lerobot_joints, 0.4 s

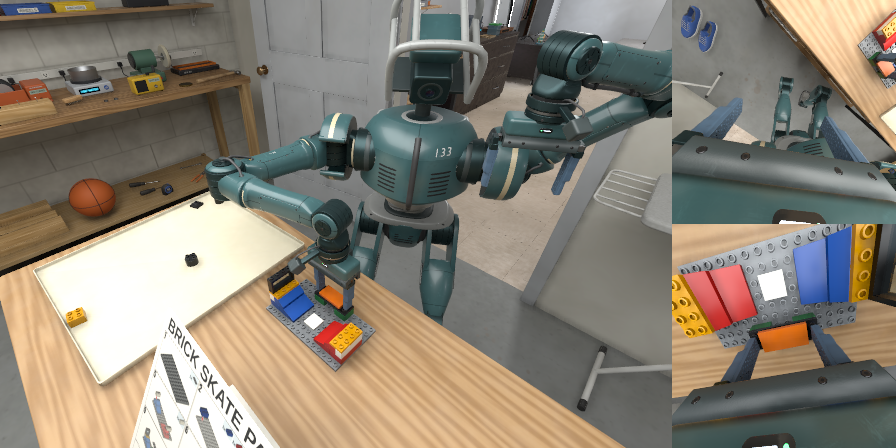R joints 92 40 -88 114 -87 92 102, 403 -134 50, -1 0 -100, -48 -88 0, 73. L joints -18 135 63 110 -37 101 -122, 296 192 321, 0 0 -100, 0 -100 0, 110. Torso joints 265. Base. Camera 891 1 626, -77 -20 -60, -25 97 0
{"right_j1.pos": 91.5, "right_j2.pos": 40.5, "right_j3.pos": -88.4, "right_j4.pos": 113.5, "right_j5.pos": -87.5, "right_j6.pos": 91.9, "right_j7.pos": 101.8, "right_grip.pos": 66, "left_j1.pos": -18.5, "left_j2.pos": 135.4, "left_j3.pos": 62.6, "left_j4.pos": 110.4, "left_j5.pos": -36.7, "left_j6.pos": 100.5, "left_j7.pos": -121.6, "left_grip.pos": 100, "t1.pos": 265.1, "forward.pos": 0.0, "left.pos": 0.0, "turn_left.pos": 0.0}

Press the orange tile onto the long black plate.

{"right_j1.pos": 92.2, "right_j2.pos": 40.5, "right_j3.pos": -87.9, "right_j4.pos": 113.5, "right_j5.pos": -86.7, "right_j6.pos": 92.6, "right_j7.pos": 101.8, "right_grip.pos": 35, "left_j1.pos": -18.5, "left_j2.pos": 135.4, "left_j3.pos": 62.6, "left_j4.pos": 110.4, "left_j5.pos": -36.7, "left_j6.pos": 100.5, "left_j7.pos": -121.6, "left_grip.pos": 100, "t1.pos": 265.1, "forward.pos": -0.1, "left.pos": -0.1, "turn_left.pos": 0.0}
